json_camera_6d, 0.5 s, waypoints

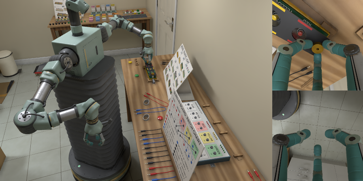R -216 277 1187, 2 82 57, -9 57 -81, 35, tips 0 -25 147, 22 13 147, -22 13 147. L 108 -260 1971, 4 81 58, -96 -12 24, 24, tips 0 20 146, 18 -10 146, -17 -10 147. Base. Camera 1016, -4 -81 -58
{"right": {"position": [-0.216, 0.277, 1.187], "rotation": [0.996, 0.038, -0.085, -0.091, 0.572, -0.815], "gripper": 0.035, "thumb": [0.000, -0.025, 0.147], "index": [0.022, 0.013, 0.147], "middle": [-0.022, 0.013, 0.147]}, "left": {"position": [0.108, -0.260, 1.971], "rotation": [-0.265, 0.572, -0.776, -0.963, -0.122, 0.240], "gripper": 0.024, "thumb": [0.000, 0.020, 0.146], "index": [0.018, -0.010, 0.146], "middle": [-0.017, -0.010, 0.147]}, "base": [0.000, 0.000, 0.000]}

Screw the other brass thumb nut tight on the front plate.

{"right": {"position": [-0.216, 0.277, 1.187], "rotation": [0.996, 0.038, -0.085, -0.091, 0.573, -0.814], "gripper": 0.035, "thumb": [0.000, -0.025, 0.147], "index": [0.022, 0.013, 0.147], "middle": [-0.022, 0.013, 0.147]}, "left": {"position": [0.108, -0.259, 1.971], "rotation": [-0.946, 0.219, -0.238, -0.321, -0.542, 0.777], "gripper": 0.005, "thumb": [0.000, 0.012, 0.144], "index": [0.007, -0.004, 0.142], "middle": [-0.006, -0.005, 0.142]}, "base": [0.000, 0.000, 0.000]}
